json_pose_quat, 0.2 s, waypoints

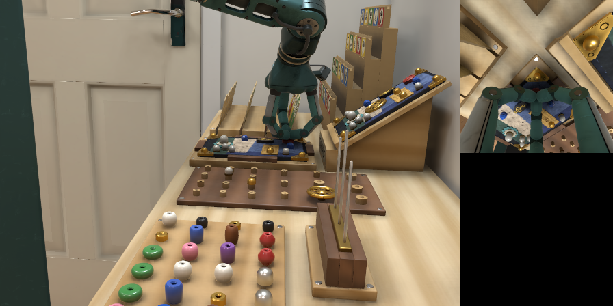R 392 -5 22, 0 0 -100, -30 -95 0, 1, tips 0 -10 136, 8 5 137, -7 4 137. Base. Camera -110 -777 248, 42 86 -27, 90 -44 2
{"arm": {"position": [0.392, -0.005, 0.022], "rotation": [0.001, 0.989, -0.150, 0.001], "gripper": 0.001, "thumb": [0.000, -0.010, 0.136], "index": [0.008, 0.005, 0.137], "middle": [-0.007, 0.004, 0.137]}, "base": [0.000, 0.000, 0.000]}

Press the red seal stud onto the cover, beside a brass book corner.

{"arm": {"position": [0.390, -0.005, 0.011], "gripper": 0.000, "thumb": [0.000, -0.003, 0.134], "index": [0.000, 0.000, 0.132], "middle": [0.002, -0.001, 0.132]}}
